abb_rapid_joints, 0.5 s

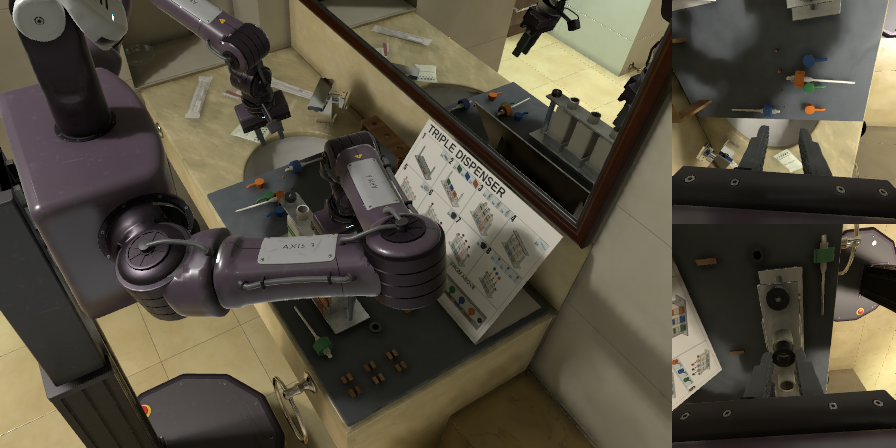R joints 104 37 -110 116 -63 7 79, 416 -73 208, 0 21 -98, -100 0 0, 25. L joints 124 53 -131 125 -73 -8 -124, 440 277 230, 23 19 -95, -96 19 -20, 34. Torso joints 785. Base. Camera 31 -716 1080, 35 58 -73, 87 -50 1
T_ROB_R: MoveAbsJ [104.0,37.3,-110.1,115.7,-63.1,7.5,78.5], vmax, fine, tool0;
T_ROB_R: g_MoveTo 25.2;
T_ROB_L: MoveAbsJ [124.2,52.6,-130.8,124.7,-73.3,-7.7,-123.5], vmax, fine, tool0;
T_ROB_L: g_MoveTo 34.5;
Set_torso [785.2];
Set_base [0.0,0.0,0.0];

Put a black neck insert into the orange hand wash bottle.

T_ROB_R: MoveAbsJ [103.3,37.0,-110.5,115.3,-62.6,6.8,78.3], vmax, fine, tool0;
T_ROB_R: g_MoveTo 0.0;
Set_base [0.1,0.1,0.0];
